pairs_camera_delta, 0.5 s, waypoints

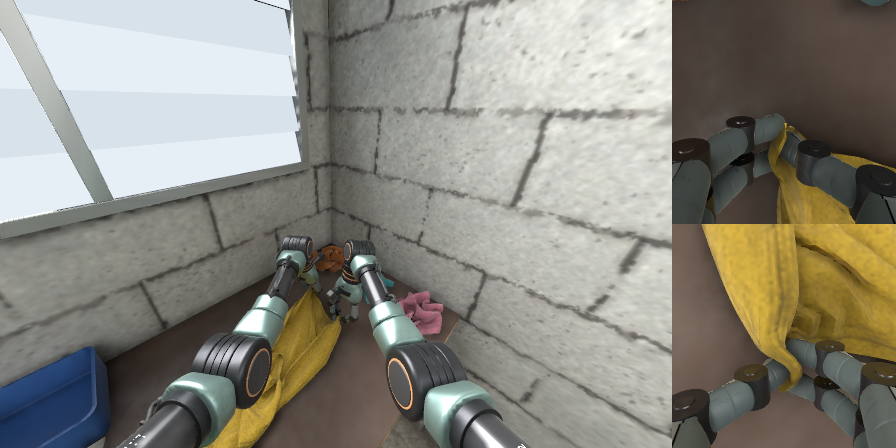R 14 294 690, -21 92 32, -70 -37 61, 0, tips 0 -5 141, 12 8 145, -12 8 144. L -83 228 796, 10 68 72, 71 46 -53, 0, tips 0 3 142, 12 -7 145, -12 -7 144. Base. Head 0 28. Camera 621, 0 -88 -47

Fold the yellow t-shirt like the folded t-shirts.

R: position x=+34 y=+2 z=-30 rotation rx=+7.7 ry=-2.7 rz=+8.3 thumb thumb_x=+0 thumb_y=+8 thumb_z=-3 index index_x=+0 index_y=-10 index_z=-3 middle middle_x=+0 middle_y=-8 middle_z=-3 | L: position x=-6 y=-8 z=+1 rotation rx=+0.8 ry=-0.9 rz=+0.6 thumb thumb_x=+0 thumb_y=-21 thumb_z=-14 index index_x=+0 index_y=+20 index_z=-11 middle middle_x=+0 middle_y=+18 middle_z=-9 | base forward=+0 left=+0 turn_left=+0.0 | head pan=+0.0 tilt=+0.1
